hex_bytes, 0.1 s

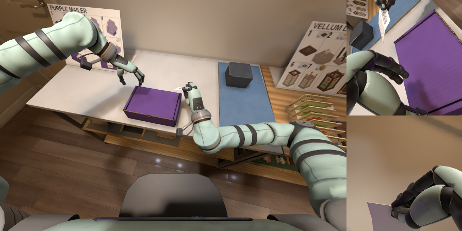R 45 331 309, -28 43 86, 0 -90 45, 0, tips 12 33 103, 18 41 105, 4 42 105. L -173 348 363, -8 100 -1, -100 -8 -5, 52, tips 13 -7 105, 18 -71 105, 3 -72 105. Base. Head 0 49. Camera 1295, 0 86 51, 100 0 0

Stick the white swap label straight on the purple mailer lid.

9067C28407C48B5829FFF800800800800800800800800800800800800800800800581800800800800800800800800800800800800800800
